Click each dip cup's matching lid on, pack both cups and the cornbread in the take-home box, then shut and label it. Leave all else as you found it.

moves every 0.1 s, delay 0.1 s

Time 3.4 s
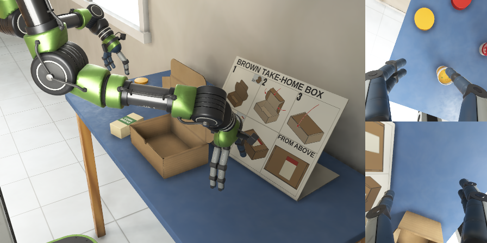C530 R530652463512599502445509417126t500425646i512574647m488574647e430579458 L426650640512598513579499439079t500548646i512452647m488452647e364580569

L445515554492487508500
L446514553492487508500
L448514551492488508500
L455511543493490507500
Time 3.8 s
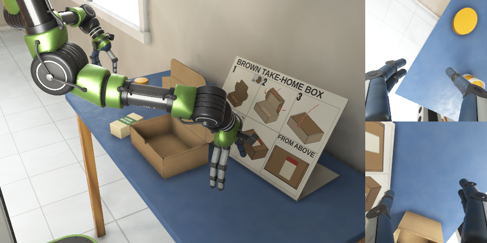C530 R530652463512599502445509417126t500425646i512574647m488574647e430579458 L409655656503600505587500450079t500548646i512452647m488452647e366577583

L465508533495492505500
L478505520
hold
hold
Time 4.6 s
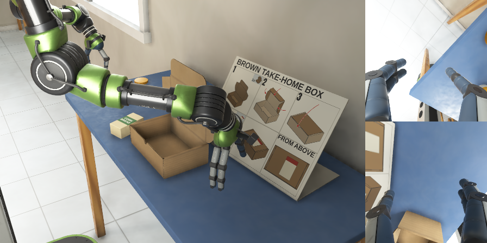C530 R530652463512599502445508417126t500425646i512574647m488574647e430579458 L400658665498600501590502456079t500548646i512452647m488452647e366573593

B505502489
B512504472
B521506455
B527507444
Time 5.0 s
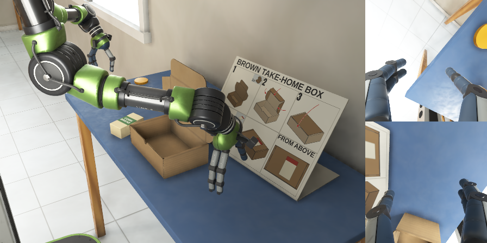C530 R529651455512599502439509421126t500425646i512574647m488574647e430578457 L414657665499600501586501450079t500548646i512452647m488452647e376573596

B528508441
B525507447
B518505461
B509502480
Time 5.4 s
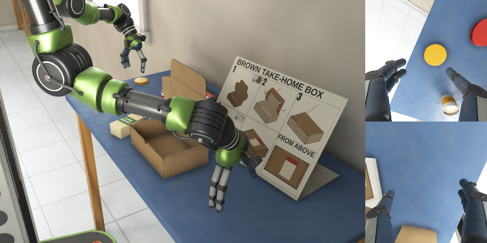C530 R531652439512599499428508431126t500425646i512574647m488574647e431579455 L448658665498600501578502437079t500548646i512452647m488452647e398573601

hold
hold
hold
hold
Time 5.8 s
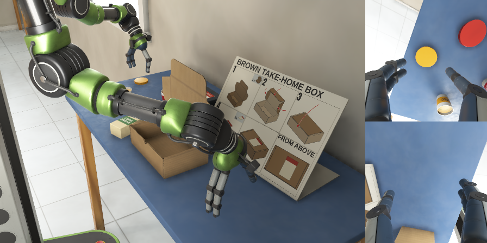C530 R528651437513599500428509432126t500425646i512574647m488574647e430579455 L448657663499600502577502437079t500548646i512452647m488452647e399573600

L503501501
hold
hold
hold
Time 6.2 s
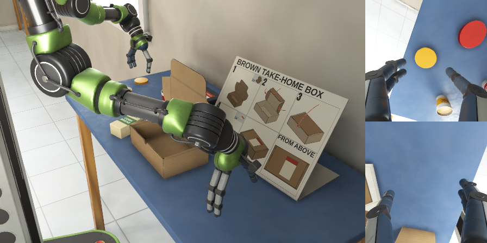C530 R530652438512599499428508431126t500425646i512574647m488574647e431579455 L449658664498600501577502437079t500548646i512452647m488452647e400573601

hold
hold
hold
hold
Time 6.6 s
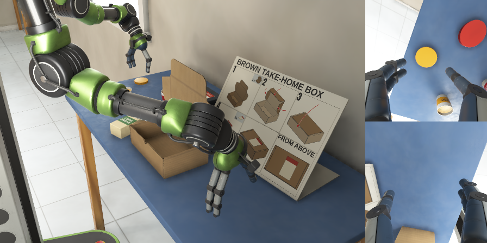C530 R529652437512599500428509431126t500425646i512574647m488574647e431579455 L449658663499600501578502437079t500548646i512452647m488452647e400573601

L500508500
L500516501
L500525502
L500530503
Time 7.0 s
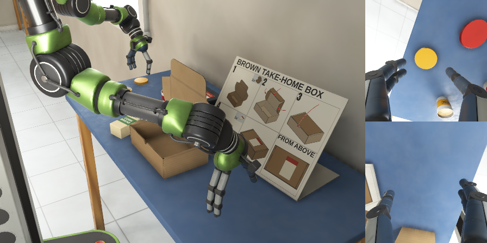C530 R529652437512599500428508431126t500425646i512574647m488574647e431579455 L449662664499600501577502437079t500548646i512452647m488452647e401572603

L500529501
L500524501
L500519500
L499516499
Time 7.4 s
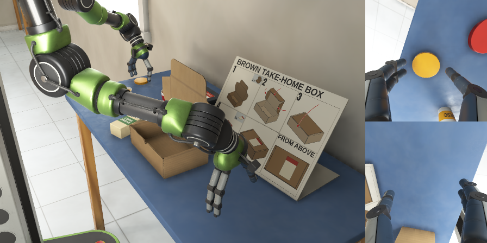C530 R529652437512599499428508431126t500425646i512574647m488574647e431579455 L449670664499600501578502437079t500548646i512452647m488452647e404569609

L499511499
L499506499
hold
Lt500501500
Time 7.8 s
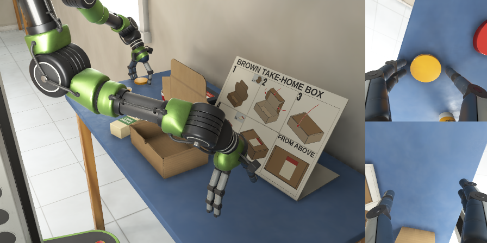C530 R529652437512599500428509431126t500425646i512574647m488574647e431578455 L449672664499600501577501437079t500549646i512452647m488452647e405567612

hold
hold
Lt500495500i500504500m500504500
hold
Li500505500m500505500
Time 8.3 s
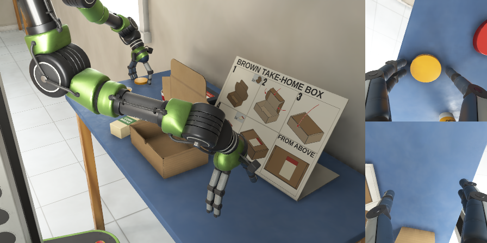C530 R529652437512599500428509431126t500425646i512574647m488574647e431579455 L449672664499600501577501437076t500548645i512455647m488454647e405567612

Lt500495500i500505500m500505500
Lt500495500i500505500m500505500
Lt500495500i500505500m500505500
Lt500495500i500505500m500505500
Lt500495500i500505500m500505500
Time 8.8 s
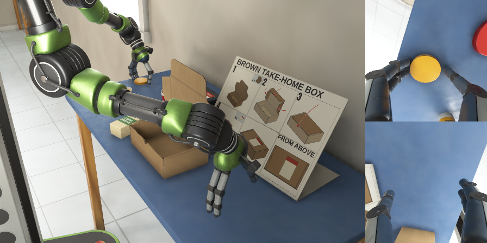C530 R529652437512599500428509431126t500425646i512574647m488574647e431579455 L450672665499600501577501437066t500544645i512461647m488460647e405567612

Lt500495500i500505500m500505500
Lt500495500i500505500m500505500
Lt500495500i500505500m500505500
Lt500495501i500505500m500505500
Lt500500501i500505500m500505500
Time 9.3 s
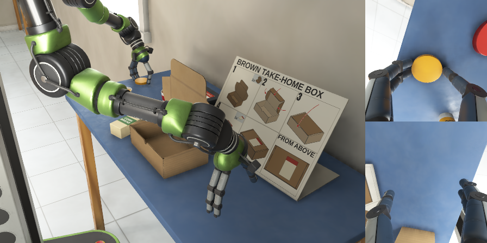C530 R529652437512599500428509431126t500425646i512574647m488574647e431579455 L450672665499600501577501437059t500542645i512466647m488465647e405567612

Lt500499500i500501500m500501500
Lt500495499i500502499m500502499
Lt500490499i500505499m500505499
Lt500488499i500507499m500507499
hold
L498501499t500489499i500507499m500508499
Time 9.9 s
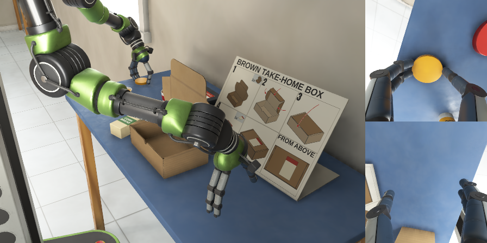C530 R529652437512599500428509431126t500425646i512574647m488574647e431579455 L450672665499600501577501437056t500540645i512468647m488467646e405567612

hold
Lt500489499i500507499
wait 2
L499492499
L499482497
L497473487
L493468474
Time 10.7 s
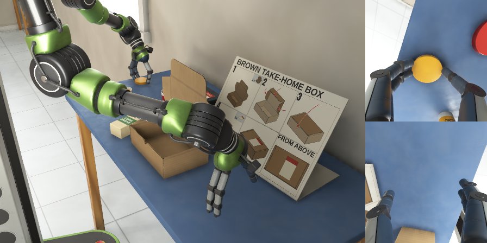C530 R529652437512599499428508431126t500425646i512574647m488574647e431579455 L450670664499600501578502437056t500540645i512468647m488466647e403570607

L487469457
L483471445
L480474437
L479475434
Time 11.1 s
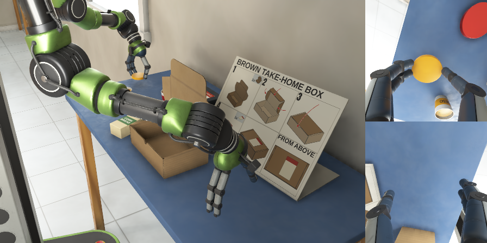C530 R529652437512599499428508431126t500425646i512574647m488574647e431579455 L446661652499600502578502437056t500540645i512468647m488466647e394578587

L478478432
L477482432
L478489432
L479495434
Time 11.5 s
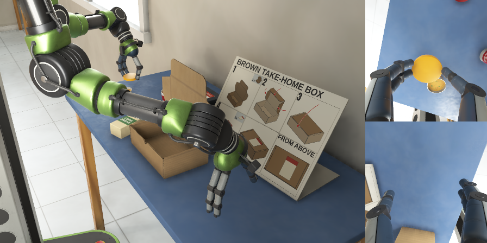C530 R529652437512599500428508431126t500425646i512574647m488574647e431579455 L440655632499600502577502437056t500540645i512468647m488466647e383580567

L482500444
L486502457
L491502474
hold
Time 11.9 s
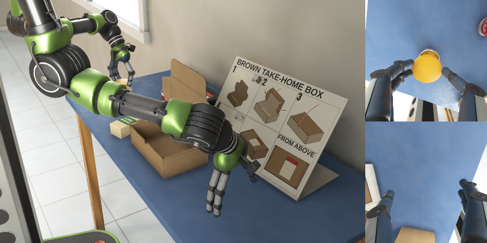C530 R529652437512599500428509431126t500425646i512574647m488574647e431578455 L435654615499600502577502437056t500540645i512468647m488466647e375579555

hold
hold
hold
hold
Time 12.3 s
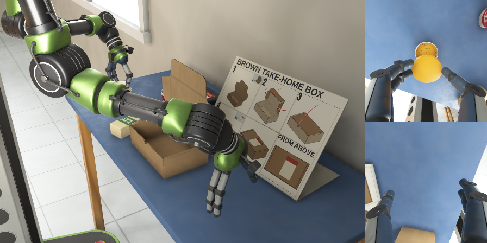C530 R530652437512599500428508431126t500425646i512574647m488574647e431578455 L434655613499600501578502437056t500540645i512468647m488466647e374579554

L503503506
L506507511
L509510516
L508512516
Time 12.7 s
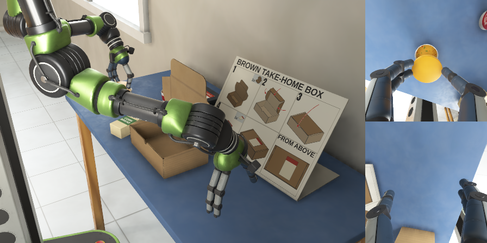C530 R529652437512599500428509431126t500425646i512574647m488574647e431579455 L436656616499600501577502437056t500540645i512468647m488466647e376579557

L506512512
L503511508
L501510503
L500510501
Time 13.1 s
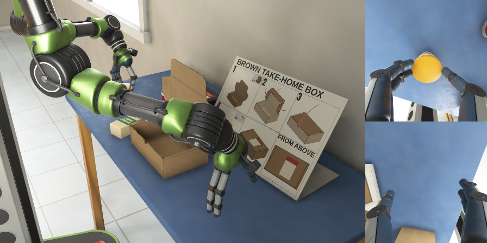C530 R529652437512599500428508431126t500425646i512574647m488574647e431579455 L438660619499600501577502437056t500540645i512468647m488466647e378580560

hold
L499504500
hold
hold
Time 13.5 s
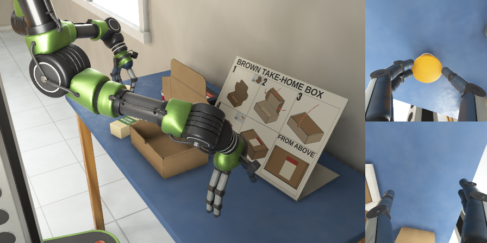C530 R529652437512599500428508431126t500425646i512574647m488574647e431579455 L438662619499600501577502437056t500540645i512468647m488466647e379580561

hold
L499502500t500485498i500511498m500512498
L499504500t500484498i500512498
L499506500t500483497m500513497
L499506500
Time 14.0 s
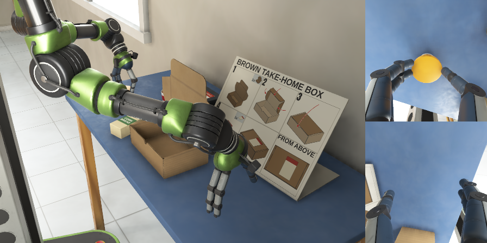C530 R529652437512599500428509431126t500425646i512574647m488574647e431578455 L438662619499600501577502437055t500539645i512468647m488466647e379580561

L499507500
L499508500
hold
L498507500
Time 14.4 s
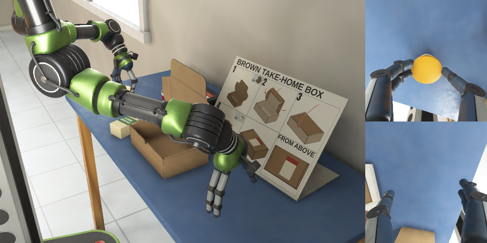C530 R529652437512599500428509431126t500425646i512574647m488574647e431578455 L438663619499600501578502437055t500539645i512468647m488466646e379580561

L498506500
hold
L498505500500499501500
L498505500
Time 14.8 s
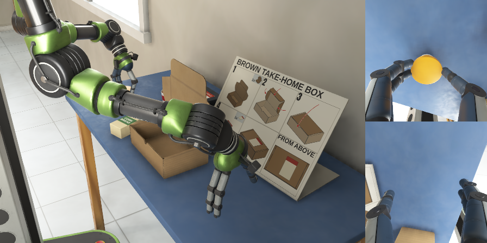C530 R529652437512599500428509431126t500425646i512574647m488574647e431578455 L438664619499600501578502437055t500539645i512468647m488466646e379580562

hold
hold
L498501500t500488499i500510498m500511499
L498498500t500496500i500503500m500504500
L498497500t500501500i500499500m500499500
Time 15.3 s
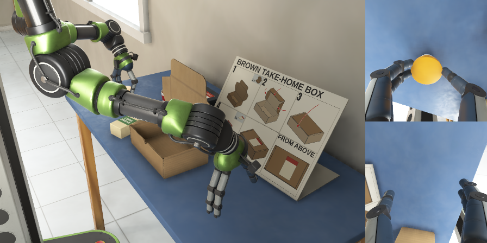C530 R529652437512599500428509431126t500425646i512574647m488574647e431579455 L438663619499600501578502437055t500539645i512468647m488466646e379580561

L498497500t500502500i500498500m500498500
L498497500t500503500i500497500m500497500
L499496500t500504500i500496500m500496500
L499492500t500510500i500487500m500490500
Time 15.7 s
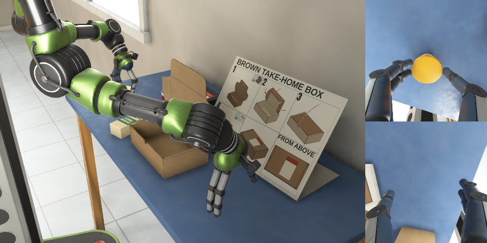C530 R529652437512599500428508431126t500425646i512574647m488574647e431579455 L438663619498600501578502437061t500542645i512465647m488463646e379580561

L501487502500498500500t500507501
L509482511500493500500t500503501m500493500
L519479521500486500500
L528482531500480500500i500499500
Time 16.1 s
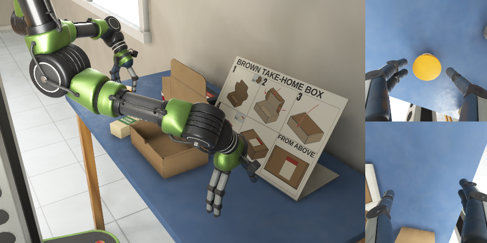C530 R529652437512599500428509431126t500425646i512574647m488574647e431579455 L439659620498600501580502440078t500549646i512453647m488454646e379580562

L534486537500476500500
L538493541500475499500
L542497543500474499500
L545501545500474499500
